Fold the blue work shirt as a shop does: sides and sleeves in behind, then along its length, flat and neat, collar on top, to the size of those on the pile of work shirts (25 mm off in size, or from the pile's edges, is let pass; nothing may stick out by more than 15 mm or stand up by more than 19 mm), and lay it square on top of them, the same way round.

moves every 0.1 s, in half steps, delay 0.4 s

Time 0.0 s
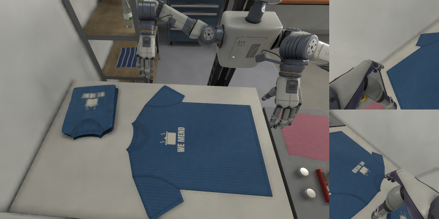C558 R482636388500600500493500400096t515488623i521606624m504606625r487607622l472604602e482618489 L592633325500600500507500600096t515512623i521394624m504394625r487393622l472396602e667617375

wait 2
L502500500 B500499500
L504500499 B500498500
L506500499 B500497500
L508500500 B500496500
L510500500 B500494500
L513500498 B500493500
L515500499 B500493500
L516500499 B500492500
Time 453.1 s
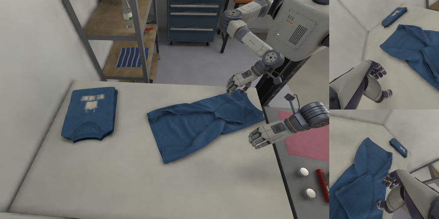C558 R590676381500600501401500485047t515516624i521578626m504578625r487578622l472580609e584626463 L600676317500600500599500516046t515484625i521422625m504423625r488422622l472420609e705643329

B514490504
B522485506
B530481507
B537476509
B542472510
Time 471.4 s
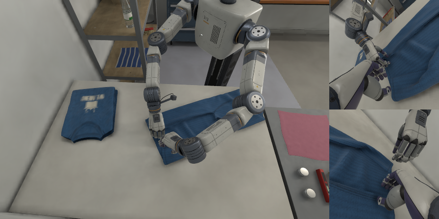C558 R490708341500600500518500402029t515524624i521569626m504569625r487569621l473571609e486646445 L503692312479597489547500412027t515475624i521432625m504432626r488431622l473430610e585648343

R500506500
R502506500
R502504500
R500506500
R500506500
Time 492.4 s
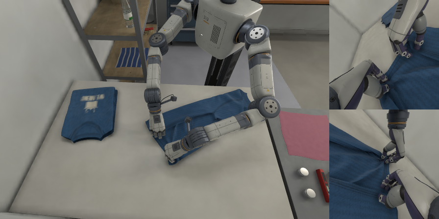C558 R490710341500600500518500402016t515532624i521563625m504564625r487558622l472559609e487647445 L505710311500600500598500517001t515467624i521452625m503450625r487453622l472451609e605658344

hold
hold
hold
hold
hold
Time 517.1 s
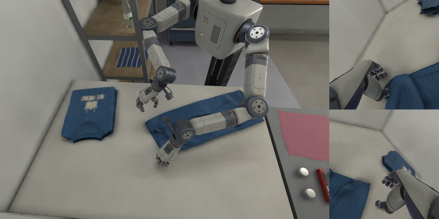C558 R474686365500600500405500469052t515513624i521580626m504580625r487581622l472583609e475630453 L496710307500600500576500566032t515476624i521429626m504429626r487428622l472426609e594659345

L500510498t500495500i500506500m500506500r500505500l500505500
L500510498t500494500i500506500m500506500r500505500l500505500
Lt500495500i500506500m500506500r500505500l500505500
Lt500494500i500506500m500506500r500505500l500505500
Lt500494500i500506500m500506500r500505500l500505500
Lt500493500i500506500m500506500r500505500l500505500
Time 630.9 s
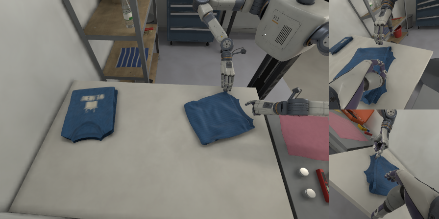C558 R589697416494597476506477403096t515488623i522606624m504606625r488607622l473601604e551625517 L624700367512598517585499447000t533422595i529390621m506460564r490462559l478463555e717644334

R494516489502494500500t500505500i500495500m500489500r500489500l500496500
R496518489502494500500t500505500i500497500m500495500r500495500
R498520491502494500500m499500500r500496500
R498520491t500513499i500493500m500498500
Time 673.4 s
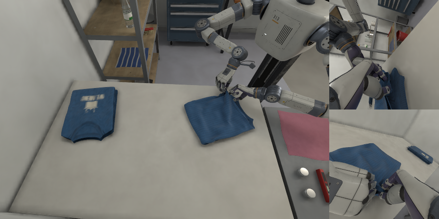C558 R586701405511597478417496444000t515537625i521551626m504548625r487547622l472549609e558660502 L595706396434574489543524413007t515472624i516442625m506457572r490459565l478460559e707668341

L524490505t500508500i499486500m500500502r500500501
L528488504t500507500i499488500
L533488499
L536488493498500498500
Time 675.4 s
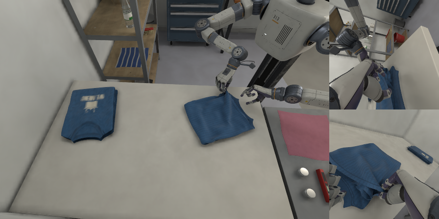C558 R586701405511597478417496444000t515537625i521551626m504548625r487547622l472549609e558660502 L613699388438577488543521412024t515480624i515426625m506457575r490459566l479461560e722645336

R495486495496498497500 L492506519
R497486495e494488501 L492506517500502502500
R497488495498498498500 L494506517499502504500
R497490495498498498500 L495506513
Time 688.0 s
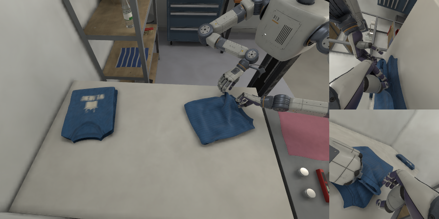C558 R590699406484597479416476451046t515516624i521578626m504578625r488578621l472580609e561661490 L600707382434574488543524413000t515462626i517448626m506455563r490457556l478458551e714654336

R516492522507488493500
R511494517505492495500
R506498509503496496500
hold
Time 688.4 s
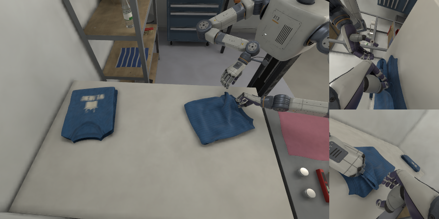C558 R595693412492598484421484440047t515516624i521578626m504578625r488578621l472580609e559656493 L600707382434574488543524413000t515462626i517448626m506455563r490457556l478458551e714654336

R500500500
hold
hold
L502500500
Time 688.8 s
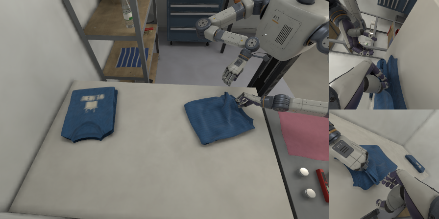C558 R597692416497599488425490435047t515516624i521578626m504578625r488578621l472580609e558655496 L600707382434574488543524413000t515462626i517448626m506455563r490457556l478458551e714654336

L506502501498500500500
L508504500498500502500
L510502500498500502500
L510502500496500501500
L510504500496500501500
L508504500496498501500
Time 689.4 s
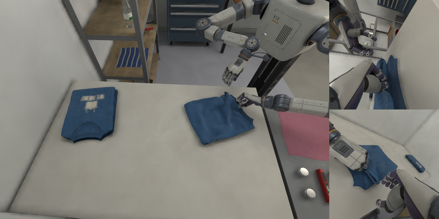C558 R597692416497599488425490435047t515516624i521578626m504578625r488578621l472580609e558655496 L601707382434574487543523413000t515462626i517448626m506455563r490457556l478458551e715654336

L506502501
hold
hold
hold
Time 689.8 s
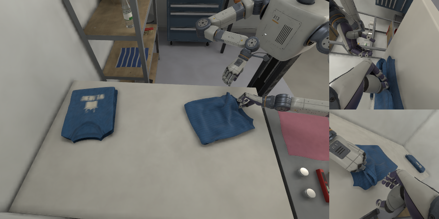C558 R597692416497599488425490435047t515516624i521578626m504578625r488578621l472580609e558655496 L603708382433573486543522412000t515462626i517448626m506455563r490457556l478458551e716653337

Lt501483494i502515494m500500501
Lt501492497i501505498m500501504r500502502l500501501
Lt500505498i499491500m500500507r500501504l501502505
Lt500512499i498486500m500501509r500502508
Lt501513499i499487499m500501507r500501505l500501504
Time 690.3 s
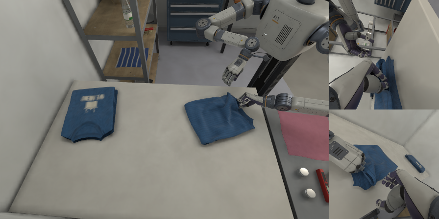C558 R597692416497599488425490435047t515516624i521578626m504578625r488578621l472580609e558655496 L603708382433573484543521412000t515462626i516448626m506455563r490457556l478458551e717654337

Lt500508500
Li500498499m500500502r500500502l500500502
hold
Lr500500502l501500502
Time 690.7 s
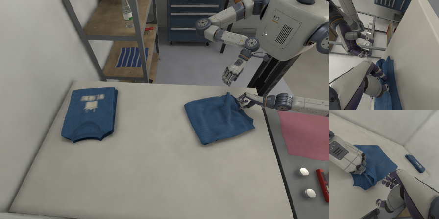C558 R597692416497599488425490435047t515516624i521578626m504578625r488578621l472580609e558655496 L603708382433573484543521412007t515468624i515437626m506456572r490459562l479460556e717654337

Lt500497500
Lt501492499i501505499m500500498r500500499
Lt501488497i501509498m500500497r500500497l500500497
Lt501490497i501509498m500500497
Lt499507501i499495501m500500502r500500502l500501502
Li499492502m500500502r500500502l500500502
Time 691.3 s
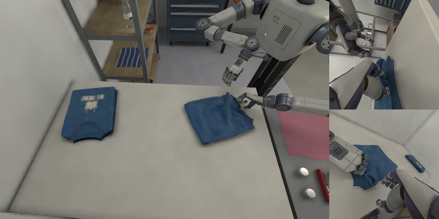C558 R597692416497599488425490435047t515516624i521578626m504578625r488578621l472580609e558655495 L603708382433573484543521412013t515473624i515433625m507456574r490460565l479460559e717654337

Lr500500502l500500502
Lm500500501r500500501l500500501
Lt500506501i499495501
L506498501t501509500i500491500
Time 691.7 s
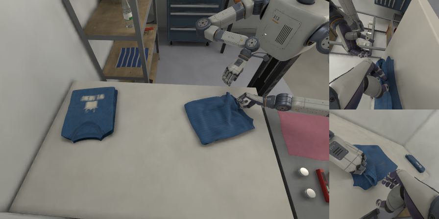C558 R597692416497599488425490435047t515516624i521578626m504578625r488578621l472580609e558655495 L603708382433573484543521412001t516464622i516440623m507456572r490460563l479461557e717654337

L509496504i500493500
L513496507t500504500
L513496505500500498500
L514494503
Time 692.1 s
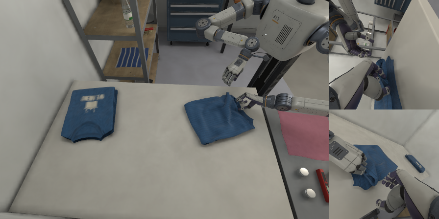C558 R597692416497599488425490435047t515516624i521578626m504578625r488578621l472580609e558655496 L603708382433573484543521412015t514474624i515432625m507456574r490460566l478461559e717654337

L514494503502498498500
L516494503
L518492502500498498500
L518488500501496496500
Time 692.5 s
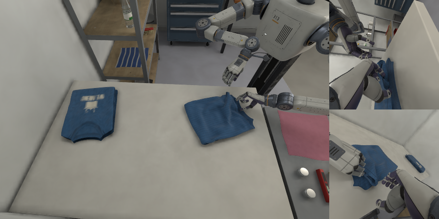C558 R597692416497599488425490435047t515516624i521578626m504578625r488578621l472580609e558655496 L606707383434573484544521412025t515481624i515425625m507456574r490460566l478461560e719652337

L517488497503494495500
R500500498502502500500 L518486491506488491500
R501500496502504500500 L518484483507482487500
R501498494502504500500 L518482473509480486500
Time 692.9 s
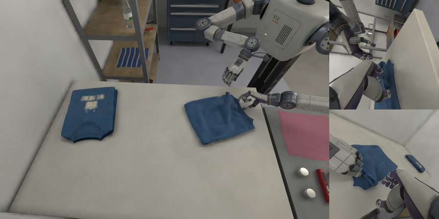C558 R597692416497599488425490435047t515516624i521578626m504578625r488578621l472580609e558655496 L610706383435574484545521413025t515481624i515425625m507456574r490460566l478461560e722649337

R502498492502504500500 L518480461509478484500
R502498490502504500500 L516476450509476484500
R502500488502506500500 L513476446509476484500
R503500486504506501500 L510478443509476484500
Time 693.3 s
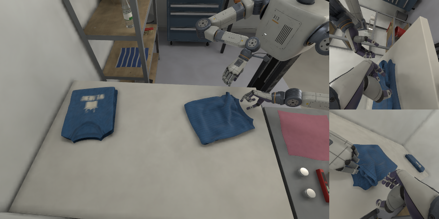C558 R597692415497599489424490436047t515516624i521578626m504578625r488578621l472580609e558655494 L614703381441579482554521418025t515481624i515425625m507456574r490460566l478461560e725645338

R503498486504504499500 L507480444512476482500
R502498488502504498500 L504482452511474484500
R502498490502506500500 L500484459511474486500
R502498490 L497488467513472486500
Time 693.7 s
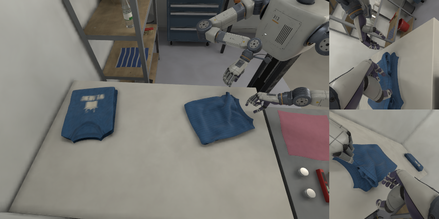C558 R598692413496600491421491439047t515516624i521578626m504578625r488578621l472580609e560656489 L618698370457588479571518432025t515481624i515425625m507456574r490460566l478461560e728632337

R502498488502504500500 L494488470515468489500
R502500488502504500500 L495490474512470490500
R504500491502504500500e504492480 L497490477512472490500
R504500493502504500500e502486482 L496494481512474492500
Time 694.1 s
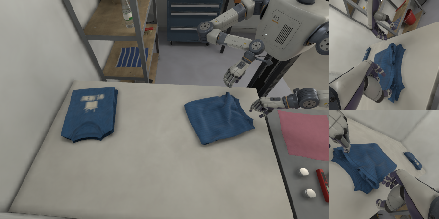C558 R598691411496600493419493442047t515516624i521578626m504578625r488578621l472580609e561656485 L619694360472594480585515449025t515481624i515425625m507456574r490460566l478461560e729629337

R502498492502504500500e499482484 L495494483510476492500
R502498492e498482487 L497494485507480493500
R501500494502502500500e498480487 L497496487507482493500
R501500494502502500500 L498498489507484495500
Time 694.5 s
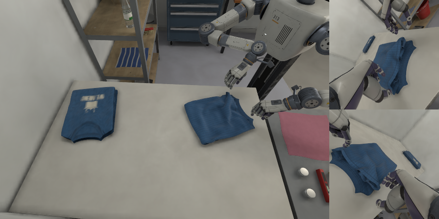C558 R599691409496600495418494444047t515516624i521578626m504578625r488578621l472580609e562655482 L619693355482597484594512468025t515481624i515425625m507456574r490460566l478461560e728630337

R501500494 L498498491507484495500
R501498496500502500500e502492492 L498496491507486495500
R501500496e500482490 L497496493505488497500
Re499486494 L499498496502492498500
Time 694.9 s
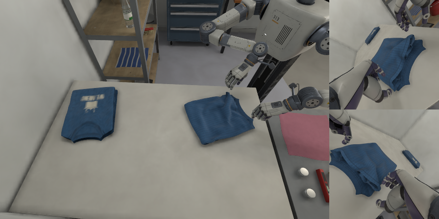C558 R599691407495600496416494445047t515516624i521578626m504578625r488578621l472580609e561652479 L618692352489599489598509484025t515481624i515425625m507456574r490460566l478461560e727633336

hold
R502498500502500500500
hold
R500500500
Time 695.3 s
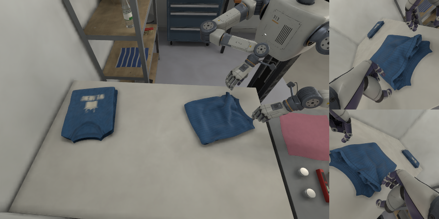C558 R600691406495600497416494447047t515516624i521578626m504578625r488578621l472580609e562649477 L618691350493600493600506495025t515481624i515425625m507456574r490460566l478461560e726635336

Lt500494500i500504500
R500500502 L499502504498504500500t500487500i500512500
R499500504 L500502510495510503500t500488500
R497500505498498498500 L499502514495512505500t500495499i500504499
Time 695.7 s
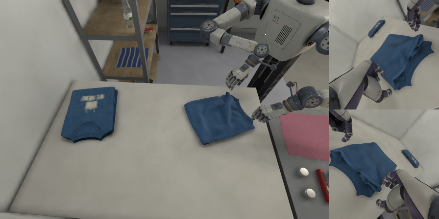C558 R600691406495600497416494447047t515516624i521578626m504578625r488578621l472580609e562648477 L618691350494600493600506496025t515481624i515425625m507456574r490460566l478461560e726635336

R496500507 L501504516495512505500t501484495i502515495m500500497r500500498l501500498
R496500507 L500504518493514505500t500497499i500505499m499500500r499500500l501500500
R496500507500498500500 L498504518493516507500t501487496i502514496m500500498r500500498l500500499
R496500507 L498504520493518507500t503479490i504521490m500500497r500500497l500500498
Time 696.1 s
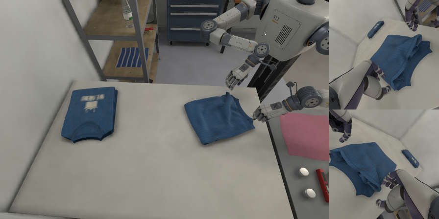C558 R600691406495600497416494447047t515516624i521578626m504578625r488578621l472580609e562649477 L618691351493599492600507493010t515471625i515435625m507456574r490460566l478461560e726635336

R496500509498498500500 L499506524490520508500t500503501i499496501m500500501r500500501l500500501
R496498511498498500500 L499506526490522508500t499510504i498490504
R496500511498498500500 L498506528488524508500t499510503i498490503r500500502
R496500511498496498500 L498508530488528510500i499494502r500500501
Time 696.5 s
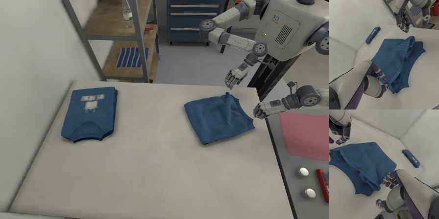C558 R599691408496600497416495445047t515516624i521578626m504578625r488578621l472580609e560649480 L617692355487598488598510482000t515461622i517445623m506456573r490460565l479461559e726634336

R493500513 L500508533487530512500
R493498515498498500500 L499510535487530512500
R495498515498496500500 L497510534487530514500
R495500515498496498500 L495510536489528514500
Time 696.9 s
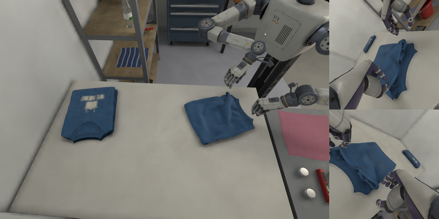C558 R598691410496600495417494444047t515516624i521578626m504578625r488578621l472580609e559649484 L617693361478596482592514463004t515467624i516439625m506456574r490460566l479461560e727635337

R493500513498496498500 L495512536491522514500
R493498515 L495512536493520515500
R493498515498496500500 L495512534495520515500
R495498513 L494512531495520515500
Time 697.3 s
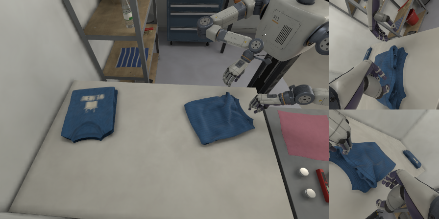C558 R597691413497600494419494442047t515516624i521578626m504578625r488578621l472580609e558649487 L616695367466592479581517444006t515468624i515438626m506456574r490460566l479461560e727636337

R495500513500496498500 L494512529495520515500
R495500513 L494512527495518513500
R495498513498498500500 L492510527496516511500
R496498511498498500500 L493510525496514511500
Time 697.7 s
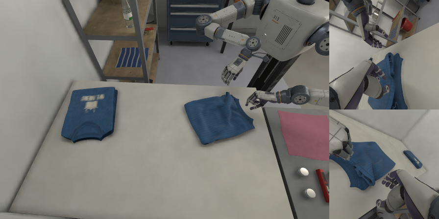C558 R595690416499600493420495440047t515516624i521578626m504578625r488578621l472580609e556649493 L614697375453586481569522431006t515468624i515438626m506456574r490460566l479461560e726639337

R496500509498496500500 L496510522496514511500
R496500507 L496510520496512509500
R496500507 L494508517496510507500
R496500507500498498500 L495506515498510508500
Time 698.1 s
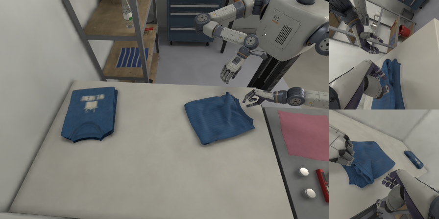C558 R594690419499600492421495438047t515516624i521578626m504578625r488578621l472580609e555648497 L612699381442580485556525421006t515468624i515438626m506456574r490460566l479461560e725644337

R496500507 L495506513499510506500
R499500506e496492507 L496506511497508505500
R499498504 L498506512497506505500
R500498502 L499504506499504504500
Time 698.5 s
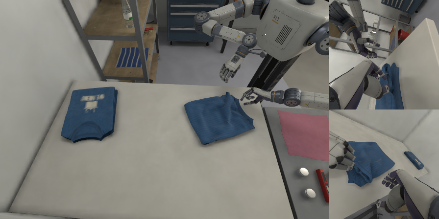C558 R594690421500600491423494437047t515516624i521578626m504578625r488578621l472580609e555648500 L611701385435575488547527416006t515468624i515438626m506456574r490460566l479461560e723647337

R500500502
hold
hold
L498500502502502500500t500496500i500505500
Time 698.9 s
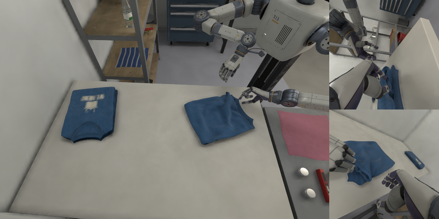C558 R593690422501600492423495436047t515516624i521578626m504578625r488578621l472580609e554647502 L610702388431572490540527413006t515468624i515438626m506456574r490460566l479461560e721648337

L494502501504504501500
L490502498506504501500
L488502500505504503500i501504499
L486504499507504504500t501493498i502509497m500500498r500500498l500500498e495522505
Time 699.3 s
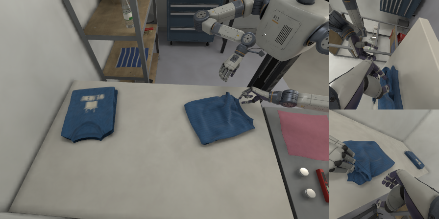C558 R593690422501600492423495436047t515516624i521578626m504578625r488578621l472580609e554647503 L610702388431571491540527412006t515468624i515438626m506456574r490460566l479461560e721647337

L484506499509504504500t500499500i500502499m499500500r500500499l501500500e496530507
L482506496507504504500t501495498i501505498m500500499r500500498l500500499
L480508496505504503500t501491497i501509497m500500497r500500497l501500497
L481510494i502510496l501500497
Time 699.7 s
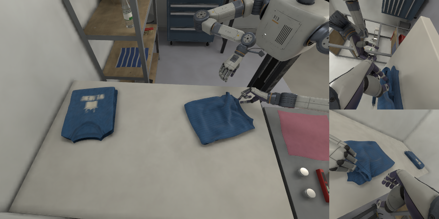C558 R593690422501600492423495436047t515516624i521578626m504578625r488578621l472580609e554647503 L608703388429571496536531412000t515464624i516444625m506456574r490460566l479461560e719649336

L483512494502500500500t501495498i501505498m500500497r500500497l501499497
L487512495t500503502i499493502m500500502r500499503l500500502
L487512495m500500504l500500502
L489510496m500500502l500501502
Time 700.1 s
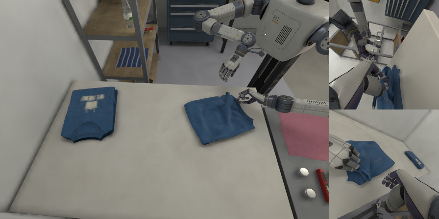C558 R593690422501600492423495436047t515516624i521578626m504578625r488578621l472580609e554647503 L604704388428569502533537413000t515460623i517449624m506456572r490460564l479461558e718655338

L491508496m500500502r500500502l500500502
L495506497
L494506499
hold
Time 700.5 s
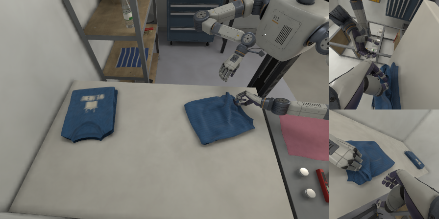C558 R593690422501600492423495436047t515516624i521578626m504578625r488578621l472580609e554647503 L600707387428569502533537413000t515463624i516444625m506456573r490459565l479461558e716659339

hold
hold
Lt500501500
L500502500
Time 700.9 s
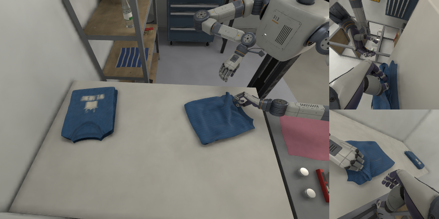C558 R593690422501600492423495436047t515516624i521578626m504578625r488578621l472580609e554647503 L599708386428569502533537413000t515463625i516443625m506456574r490460566l479461559e715660339

L500504500
L500506500
Lt500501500
L500504500
Lt501502500
L498504500
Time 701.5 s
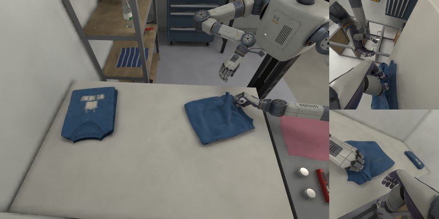C558 R593690422501600492423495436047t515516624i521578626m504578625r488578621l472580609e554647503 L599709386428569502533537413000t515463624i516443626m506456574r490460566l479461560e715661339

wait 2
Lt502504501
Lt502498500i501505499m500500499r500500499l500500499
Lt502494498i501509497m500500497r500500497l500500497
Lt502493498i501509497l501500497
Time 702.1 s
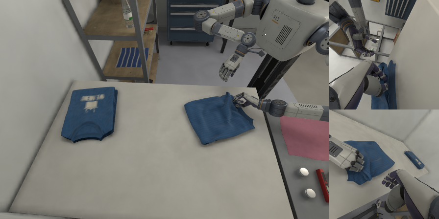C558 R593690422501600492423495436047t515516624i521578626m504578625r488578621l472580609e554647503 L599709386428569502533537413000t514463623i516443626m506456574r490460566l479461560e715661339

L500502500t501496499i500504498m500500497r500500497
Lm500500497r500500497l501499498
Lm500500497l500500498
Lt501498500i500502500m500500497r500500497l500500498
Lm500500497l500500498
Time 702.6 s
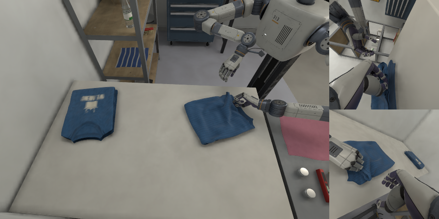C558 R593690422501600492423495436047t515516624i521578626m504578625r488578621l472580609e554647503 L599710386428569502533537413000t514459622i517449624m506456572r490460564l479461557e715662339

Lt501499500i500502500m500500497r499499498
Li500501500m500500499l500499499
Lt501500500m500500501r500499500l500499501
Lt501501501i500499500m500500502r500500502l500500502
